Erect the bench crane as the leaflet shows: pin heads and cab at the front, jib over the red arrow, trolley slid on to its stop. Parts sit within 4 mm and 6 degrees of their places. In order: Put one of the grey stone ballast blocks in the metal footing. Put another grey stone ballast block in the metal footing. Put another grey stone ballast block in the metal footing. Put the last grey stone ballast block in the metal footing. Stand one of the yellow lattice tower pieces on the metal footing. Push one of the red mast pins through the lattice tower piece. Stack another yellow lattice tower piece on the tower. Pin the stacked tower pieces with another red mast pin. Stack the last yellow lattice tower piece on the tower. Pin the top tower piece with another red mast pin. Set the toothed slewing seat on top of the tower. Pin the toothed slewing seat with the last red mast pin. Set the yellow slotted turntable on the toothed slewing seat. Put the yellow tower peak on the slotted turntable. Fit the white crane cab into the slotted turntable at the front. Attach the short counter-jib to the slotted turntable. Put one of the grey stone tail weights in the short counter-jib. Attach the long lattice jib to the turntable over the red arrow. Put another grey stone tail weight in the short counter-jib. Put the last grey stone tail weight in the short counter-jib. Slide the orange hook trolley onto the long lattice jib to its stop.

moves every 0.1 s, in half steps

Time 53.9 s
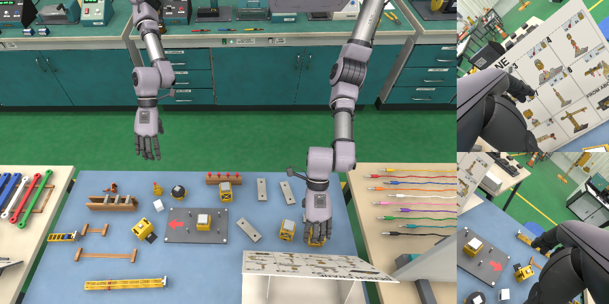C552 R432685402500600500496500400096t515488623i526605624m505606625r484606622l460602603e424605502 L554714341500600500504500600096t515512623i526395624m505394625r484394622l460398603e592645437

hold
L502500499
L507502499499498498500
L519506497495496497500
L530510495492492494500
L542512494489490491500
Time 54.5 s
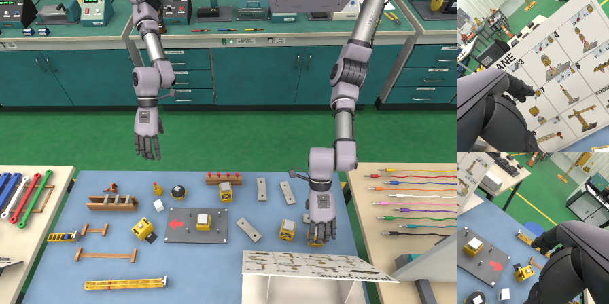C552 R432685403500600500496500400096t515488623i526605624m505606625r484606622l460602603e424605502 L559716340503600496500504600096t515512623i526395624m505394625r484394622l460398603e592646438

L552514493485488489500
L564516495483488489500
L574516495480488486500
L583514496476486481500
L587508500473488481500
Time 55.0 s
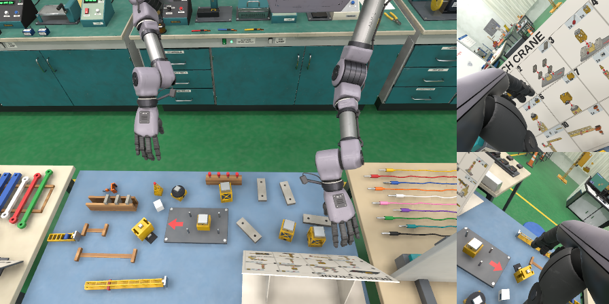C552 R432685402500600500496500400096t515488623i526605624m505606625r484606622l460602603e424605502 L578719338517596480491522597096t515512623i526395624m505394625r484394622l460398603e596651444

L590504505471492478500
L594500512471494475500
L589494516471498472500
L587488523470502468500
L584482528472506466500
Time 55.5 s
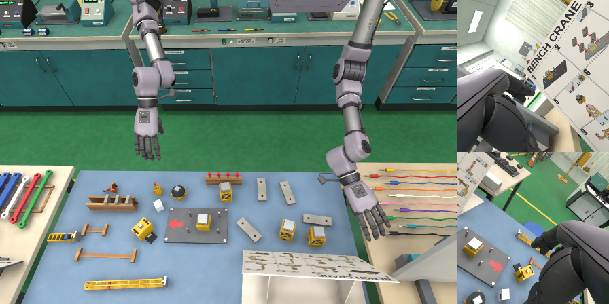C552 R432685402500600500496500400096t515488623i526605624m505606625r484606622l460602603e424605502 L602717340538582456498548588096t515512623i526395624m505394625r484394622l460398603e602658457

L577476535473508465500
L573468540475512461500
L563460544476516463500
L556450544477522464500
L546438542479530468500
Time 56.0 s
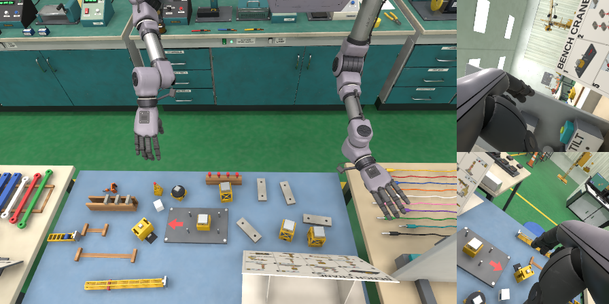C552 R432685403500600500496500400096t515488623i526605624m505606625r484606622l460602603e424605502 L619706350551555434527562573096t515512623i526395624m505394625r484394622l460398603e607663475

L533428535482540479500
L517420530488548489500e546504561
L502424524500552503500e547500547
L490432522513552515500e553498531
L488442523524546522500
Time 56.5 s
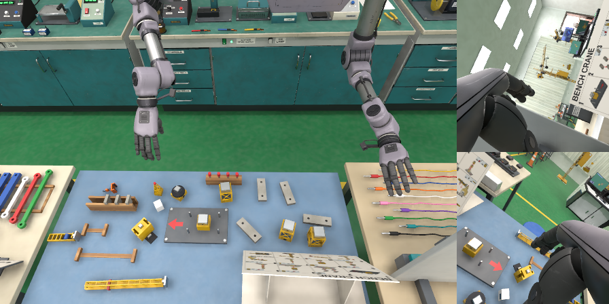C552 R432685402500600500496500400096t515488623i526605624m505606625r484606622l460602603e424605502 L620688356519554418554564555096t515512623i526395624m505394625r484394622l460398603e619664488

L492452528532536523500
L496462535541528523500
L502466540547518521500
L512470545548510517500
L519470547550500516500
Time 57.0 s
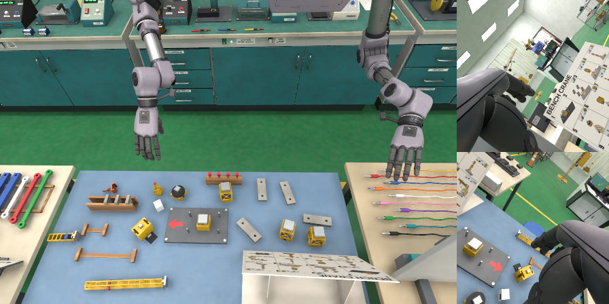C552 R432685402500600500496500400096t515488623i526605624m505606625r484606622l460602603e424605502 L619680368494582444555550567096t515512623i526395624m505394625r484394622l460398603e634662490

L526474549549492511500
L531472549546484508500
L534472550544478505500
L537472550539474503500
L536470546534472503500
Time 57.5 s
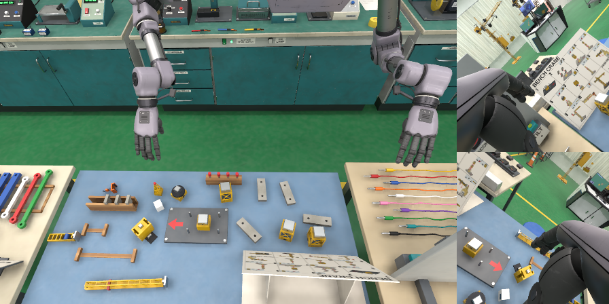C552 R432685402500600500496500400096t515488623i526605624m505606625r484606622l460602603e424605502 L628674382495597477539523589096t515512623i526395624m505394625r484394622l460398603e646658490

L536470543530470501500
L534472537526470499500
L531476534521470498500
L527478529517474499500
L522480526513476500500
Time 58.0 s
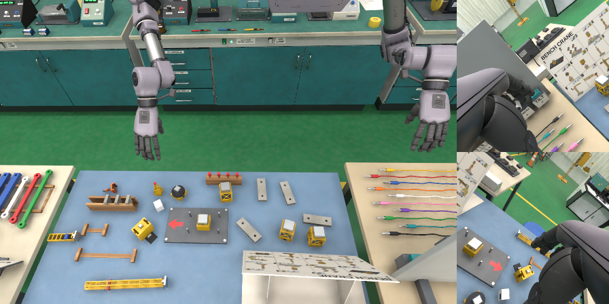C552 R432685402500600500496500400096t515488623i526605624m505606625r484606622l460602603e424605502 L636667391499600496515504599096t515512623i526395624m505394625r484394622l460398603e654655489

L518482519510480499500
L513486515507484499500
L511490509504490499500
L505496506
hold
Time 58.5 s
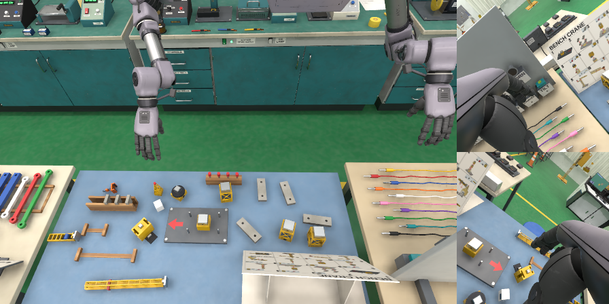C552 R432685402500600500496500400096t515488623i526605624m505606625r484606622l460602603e424605502 L639664394500600500504500600096t515512623i526395624m505394625r484394622l460398603e657653489

hold
E505499
E526497
E558493
E592489
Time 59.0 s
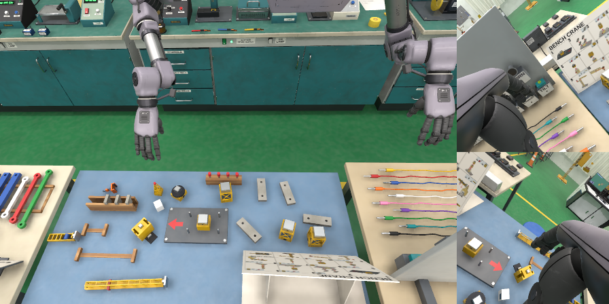C552 R432685402500600500496500400096t515488623i526605624m505606625r484606622l460602603e424605502 L639664394500600500504500600096t515512623i526395624m505394625r484394622l460398603e657653489

E614486
E617485
E601487
E569491
hold
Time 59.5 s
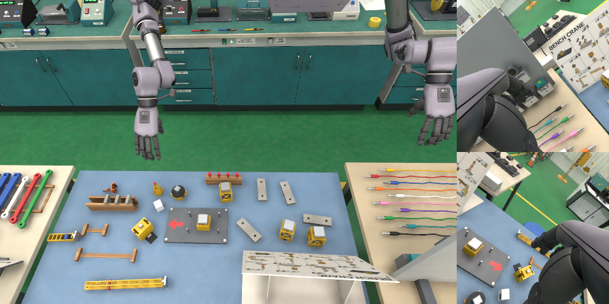C552 R432685402500600500496500400096t515488623i526605624m505606625r484606622l460602603e424605502 L639664394500600500504500600096t515512623i526395624m505394625r484394622l460398603e657653489

hold
hold
hold
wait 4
Rr501484501l501495502
Rr504456492l506472506
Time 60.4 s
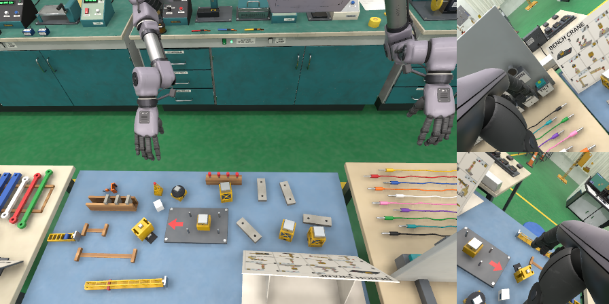C552 R432685402500600500496500400096t515488623i526605624m505606625r484602622l461601604e424605502 L639664394500600500504500600096t515512623i526395624m505394625r484394622l460398603e657653489

Rr505439464l512443490
Rr503454448l511443461
Rr501480458l506469454
Rl501493471
Rr500499494l499501489
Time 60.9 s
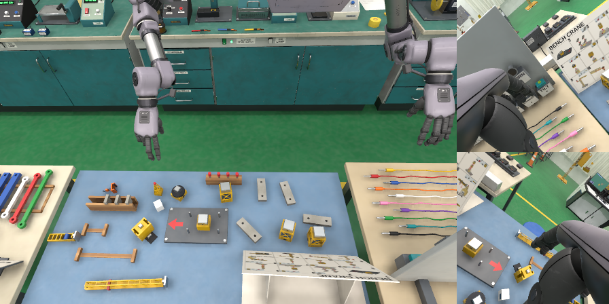C552 R432685402500600500496500400096t515488623i526605624m505606625r489540570l473537564e424605502 L639664394500600500504500600096t515512623i526395624m505394625r484394622l460398603e657653489

Rt500501500i500499500m500499500r500501496l500500495
R510504500500496500500t500504501i500496501m500496500r500501497
R524508499500490500500t500507501i499493501m500492500
R542514497498480500500t500509501i499491501m500490500
R554520494498474500500t500511500i499490500m500489500
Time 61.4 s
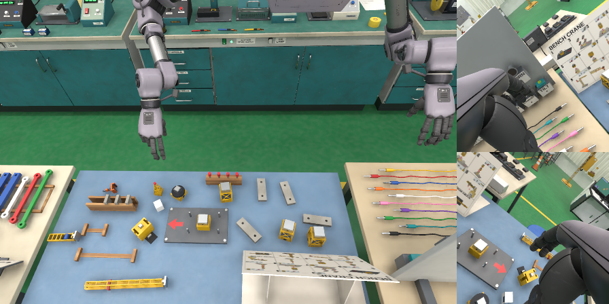C552 R436686402500600500503500400088t515495624i525597626m505598625r489540566l473537559e427612504 L639664394500600500504500600096t515512623i526395624m505394625r484394622l460398603e657654489

R564526490500468500500t500511500i499490500m500489500
R574528488500466500500t500511500i499490500m500489500
R576528488500464502500t500510500i499490500m500489500
R576530488500462502500t500506500i499491500m500495500
R574530486500462500500t500504500i500497500m500495500
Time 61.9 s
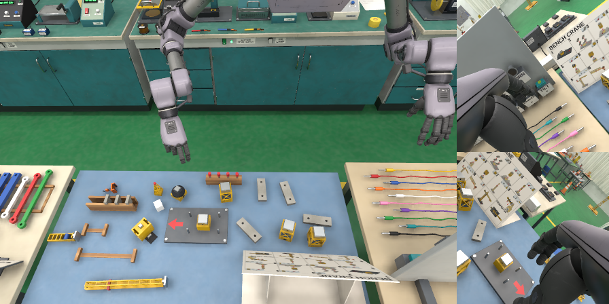C552 R455694399499600499533500406056t515511624i524581626m505582625r489540566l473537559e444637503 L639664394500600500504500600096t515512623i526395624m505394625r484394622l460398603e656654489

R572530486500464500500t500504500i500497500m500497500
R572530486502464500500t500507499i500496499m500496499
R572530486502464500500t500499500i500499500m500499500
R574528484500462500500t499500500i500499500
R572528486500462500500t500499500i500501500
